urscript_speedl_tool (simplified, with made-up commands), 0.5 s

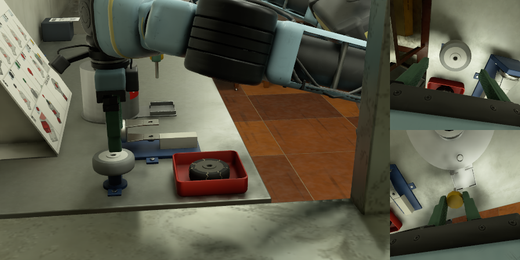R -93 298 1261, -1 100 0, -2 0 100, 31. L -141 350 890, 2 100 -1, -11 1 99, 100. Camera 451, 0 36 93, 100 1 0

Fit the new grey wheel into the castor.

right: speedl(in_tool([0.000, 0.000, 0.000, 0.00, 0.00, 0.00]), a=5)
right: rq_move(253)
left: speedl(in_tool([0.010, 0.000, 0.009, 0.00, 0.00, 0.00]), a=5)
left: rq_move(41)
